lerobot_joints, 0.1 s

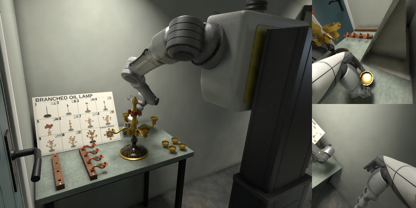R joints 77 71 -49 110 -103 81 -141, 585 -207 487, 0 -6 -100, 96 28 -2, 104, tips 9 -10 133, 25 112 135, 7 113 135, -11 113 131. L joints 71 18 -106 56 85 -86 -156, 678 212 35, 30 19 -94, 76 -64 12, 32, tips 13 -16 134, 16 -82 136, 7 -47 80, -11 -43 71. Torso joints 807. Base. Camera -396 589 543, 84 -46 -28, -46 -88 5
{"right_j1.pos": 76.8, "right_j2.pos": 71.3, "right_j3.pos": -49.3, "right_j4.pos": 110.4, "right_j5.pos": -102.9, "right_j6.pos": 80.7, "right_j7.pos": -140.5, "right_grip.pos": 100, "right_thumb_x.pos": 8.8, "right_thumb_y.pos": -10.0, "right_thumb_z.pos": 133.1, "right_index_x.pos": 24.9, "right_index_y.pos": 112.3, "right_index_z.pos": 134.9, "right_middle_x.pos": 6.5, "right_middle_y.pos": 112.7, "right_middle_z.pos": 135.3, "right_ring_x.pos": -11.4, "right_ring_y.pos": 113.1, "right_ring_z.pos": 131.3, "left_j1.pos": 70.5, "left_j2.pos": 18.0, "left_j3.pos": -105.8, "left_j4.pos": 55.7, "left_j5.pos": 84.8, "left_j6.pos": -86.0, "left_j7.pos": -155.5, "left_grip.pos": 31, "left_thumb_x.pos": 12.9, "left_thumb_y.pos": -15.7, "left_thumb_z.pos": 134.1, "left_index_x.pos": 16.2, "left_index_y.pos": -82.1, "left_index_z.pos": 135.6, "left_middle_x.pos": 6.5, "left_middle_y.pos": -46.6, "left_middle_z.pos": 80.4, "left_ring_x.pos": -10.7, "left_ring_y.pos": -43.2, "left_ring_z.pos": 71.2, "t1.pos": 807.0, "forward.pos": 0.0, "left.pos": 0.0, "turn_left.pos": 0.0}

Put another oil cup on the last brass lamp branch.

{"right_j1.pos": 76.8, "right_j2.pos": 71.4, "right_j3.pos": -49.3, "right_j4.pos": 110.4, "right_j5.pos": -102.9, "right_j6.pos": 80.7, "right_j7.pos": -140.5, "right_grip.pos": 100, "right_thumb_x.pos": 8.8, "right_thumb_y.pos": -9.9, "right_thumb_z.pos": 133.1, "right_index_x.pos": 24.9, "right_index_y.pos": 112.2, "right_index_z.pos": 134.9, "right_middle_x.pos": 6.5, "right_middle_y.pos": 112.7, "right_middle_z.pos": 135.4, "right_ring_x.pos": -11.4, "right_ring_y.pos": 113.0, "right_ring_z.pos": 131.4, "left_j1.pos": 70.3, "left_j2.pos": 17.6, "left_j3.pos": -105.8, "left_j4.pos": 54.7, "left_j5.pos": 84.6, "left_j6.pos": -85.7, "left_j7.pos": -156.0, "left_grip.pos": 27, "left_thumb_x.pos": 12.8, "left_thumb_y.pos": -18.8, "left_thumb_z.pos": 134.1, "left_index_x.pos": 16.2, "left_index_y.pos": -77.1, "left_index_z.pos": 135.6, "left_middle_x.pos": 6.5, "left_middle_y.pos": -46.6, "left_middle_z.pos": 80.5, "left_ring_x.pos": -10.5, "left_ring_y.pos": -43.2, "left_ring_z.pos": 71.6, "t1.pos": 807.0, "forward.pos": -0.2, "left.pos": 0.0, "turn_left.pos": 0.0}
